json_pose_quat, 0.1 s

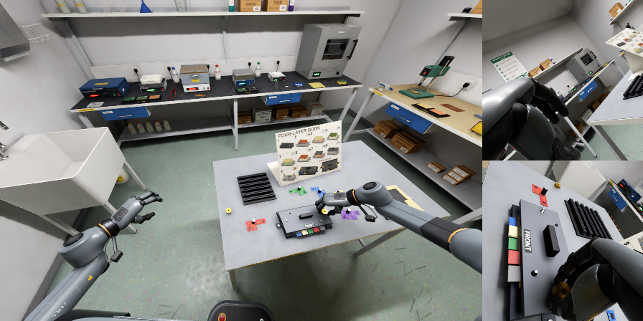R 512 -368 56, -1 0 -100, 36 93 0, 18, tips 16 30 123, 25 64 124, 6 66 125, -13 40 63. L 438 361 172, 58 -27 -77, -69 32 -64, 46, tips 17 -15 123, 26 -78 125, 6 -78 125, -13 -40 67. Base. Head 3 45. Camera 132 4 749, 71 3 -70, 5 -100 0
{"right": {"position": [0.512, -0.368, 0.056], "rotation": [0.002, -0.185, -0.983, 0.001], "gripper": 0.018, "thumb": [0.016, 0.030, 0.123], "index": [0.025, 0.064, 0.124], "middle": [0.006, 0.066, 0.125], "ring": [-0.013, 0.040, 0.063]}, "left": {"position": [0.438, 0.361, 0.172], "rotation": [0.185, -0.506, 0.792, -0.288], "gripper": 0.046, "thumb": [0.017, -0.015, 0.123], "index": [0.026, -0.078, 0.125], "middle": [0.006, -0.078, 0.125], "ring": [-0.013, -0.040, 0.067]}, "base": [0.000, 0.000, 0.000], "head": [0.047, 0.779]}

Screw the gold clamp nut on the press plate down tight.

{"right": {"position": [0.512, -0.367, 0.056], "rotation": [0.003, -0.414, -0.910, 0.000], "gripper": 0.003, "thumb": [0.021, 0.061, 0.110], "index": [0.024, 0.049, 0.119], "middle": [0.006, 0.048, 0.117], "ring": [-0.013, 0.040, 0.060]}, "left": {"ring": [-0.013, -0.041, 0.066]}, "head": [0.045, 0.779]}
